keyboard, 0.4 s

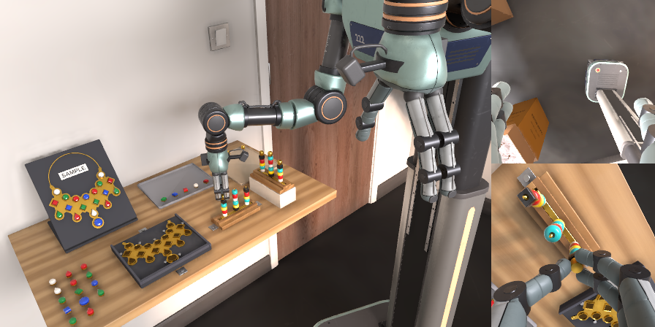R -116 642 966, 0 100 0, 9 0 -100, 3, tips 0 -10 145, 12 10 147, -12 10 146. L 163 244 427, 0 100 0, -29 0 96, 126, tips 0 75 145, 12 -74 147, -12 -74 147. Base. Camera 739, -4 49 87, 100 8 0

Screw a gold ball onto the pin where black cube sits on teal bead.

R> d2 s1 e48 x3
